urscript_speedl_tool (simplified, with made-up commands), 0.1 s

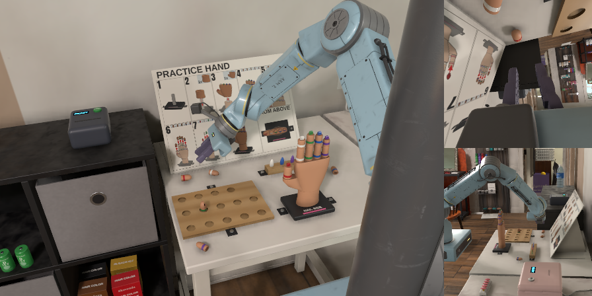R -76 521 855, -72 69 -11, 17 2 -98, 25. Base. Camera 608, -2 51 86, 100 3 0

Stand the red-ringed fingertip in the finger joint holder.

speedl(in_tool([0.100, -0.021, 0.124, 0.01, -0.16, 0.02]), a=5)
rq_move(167)
set_base([0.000, 0.000, 0.00])
